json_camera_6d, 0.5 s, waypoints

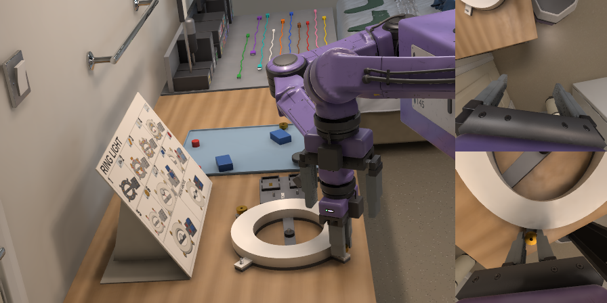R 231 191 1536, 11 90 41, 47 -42 78, 25. L 180 80 1195, 11 90 41, 87 11 -48, 94. Base. Camera 868, -12 -90 -41
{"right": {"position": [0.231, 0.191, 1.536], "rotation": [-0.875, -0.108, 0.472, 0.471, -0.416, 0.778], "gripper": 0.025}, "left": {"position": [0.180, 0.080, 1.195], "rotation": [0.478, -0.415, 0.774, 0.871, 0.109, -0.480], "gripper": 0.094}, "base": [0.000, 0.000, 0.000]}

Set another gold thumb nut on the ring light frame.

{"right": {"position": [0.231, 0.194, 1.537], "rotation": [-0.875, -0.108, 0.472, 0.471, -0.415, 0.778], "gripper": 0.016}, "left": {"position": [0.180, 0.080, 1.195], "rotation": [0.478, -0.415, 0.774, 0.871, 0.109, -0.480], "gripper": 0.094}, "base": [0.000, 0.000, 0.001]}
